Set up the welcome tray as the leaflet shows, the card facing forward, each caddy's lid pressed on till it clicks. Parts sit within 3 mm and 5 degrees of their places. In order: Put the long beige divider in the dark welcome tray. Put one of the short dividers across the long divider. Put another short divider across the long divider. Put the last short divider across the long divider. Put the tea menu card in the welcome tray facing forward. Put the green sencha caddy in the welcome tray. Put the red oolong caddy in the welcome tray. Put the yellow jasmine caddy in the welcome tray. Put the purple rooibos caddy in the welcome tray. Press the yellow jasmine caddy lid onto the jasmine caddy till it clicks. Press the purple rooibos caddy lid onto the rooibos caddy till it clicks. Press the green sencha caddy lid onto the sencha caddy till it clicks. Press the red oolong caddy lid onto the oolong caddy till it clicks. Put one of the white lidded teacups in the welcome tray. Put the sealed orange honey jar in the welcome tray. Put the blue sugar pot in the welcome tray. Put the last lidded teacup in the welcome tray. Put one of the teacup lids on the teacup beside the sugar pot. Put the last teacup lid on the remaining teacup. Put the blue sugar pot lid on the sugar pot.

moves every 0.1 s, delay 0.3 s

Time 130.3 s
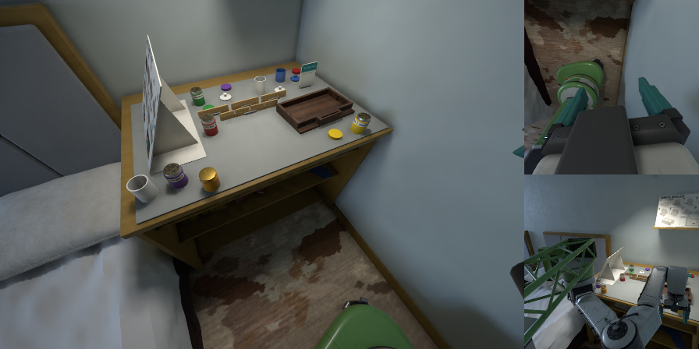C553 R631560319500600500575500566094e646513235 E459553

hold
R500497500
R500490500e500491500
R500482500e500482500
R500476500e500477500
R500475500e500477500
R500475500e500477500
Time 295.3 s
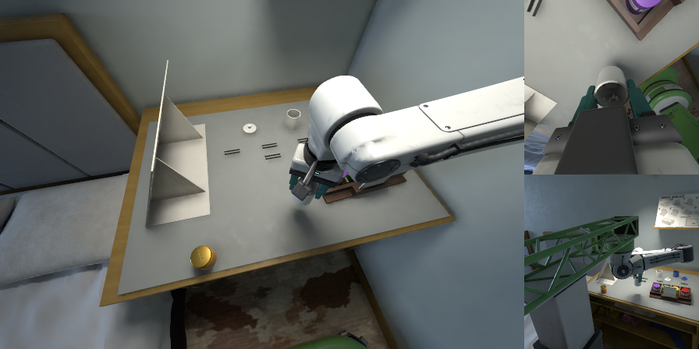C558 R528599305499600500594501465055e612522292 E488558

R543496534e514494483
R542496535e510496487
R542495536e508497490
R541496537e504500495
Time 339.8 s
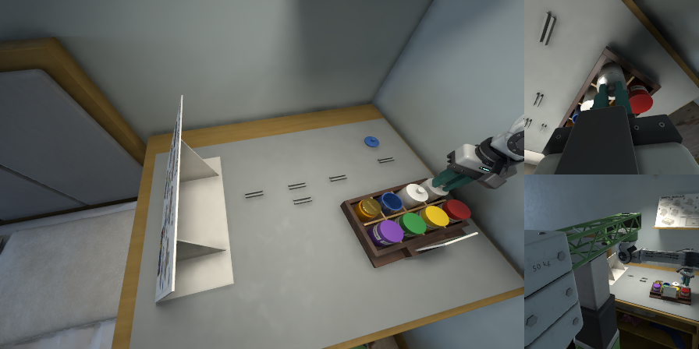C558 R626610315500600500588500452016e645523236 E488558

hold
R499487502
R498476507500500500510e498483505
R493478523
R488488539
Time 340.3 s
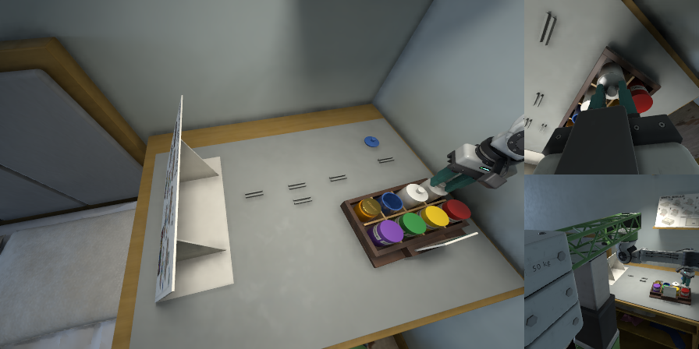C558 R626610315500600500588500452026e645522236 E488558

R485498548
R485504549e485509547
R485507550e481510549
R486507550e478512548
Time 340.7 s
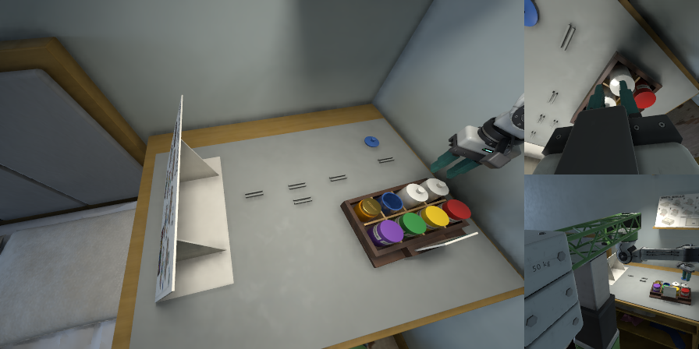C558 R623602324500600500588500453034e643519244 E488558

R486507550e475511546
R485507549
R485509549
R486512547
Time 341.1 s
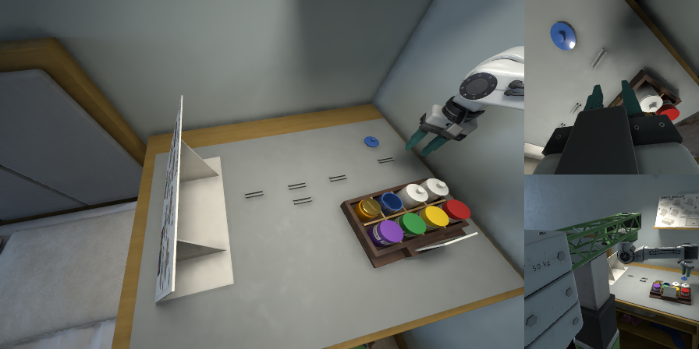C558 R617605345500600500588500452036e635523264 E488558

R488519540
R491526531e467519530
R496526518
R500520506
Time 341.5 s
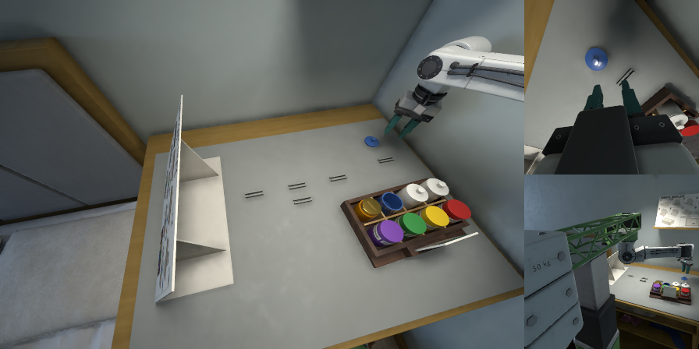C558 R610609366499600500588500452036e621530283 E488558

R501511500
R500503500
hold
hold
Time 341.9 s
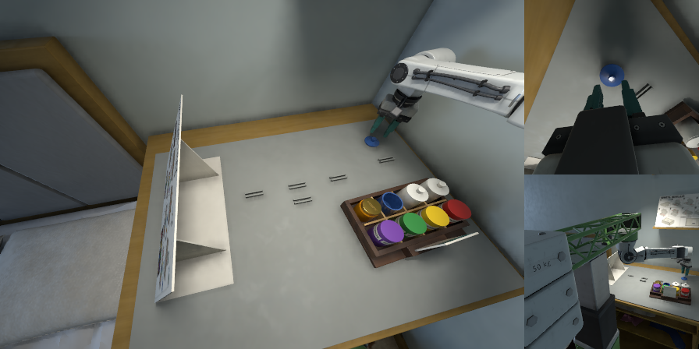C558 R607619375500600500588500452036e611537292 E488558

R501510501
R501520502500500500464
R500522501
R500516501
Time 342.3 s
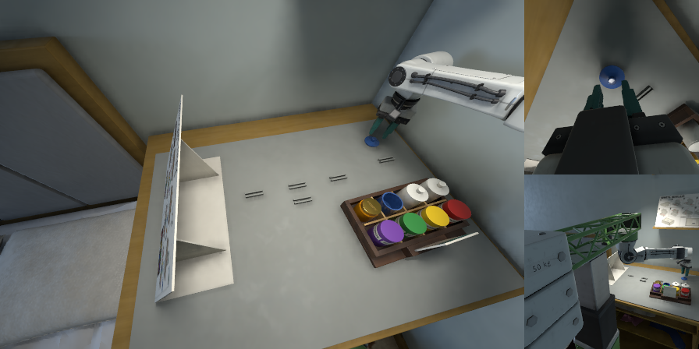C558 R607620375500600500588500452036e611538292 E488558

R501509500
R500503500
hold
hold
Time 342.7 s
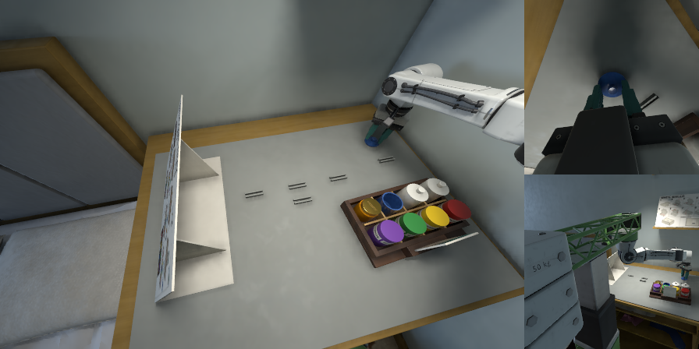C558 R607628375500600500588500452036e607543293 E488558

hold
hold
hold
hold
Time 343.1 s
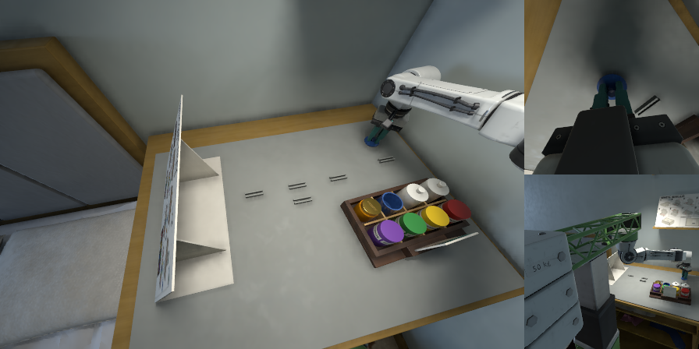C558 R607629376500600500588500452016e607544293 E488558

R499489497
R498477493e515481492
R497469480
R493470467
R491475457
R489480453e533477464
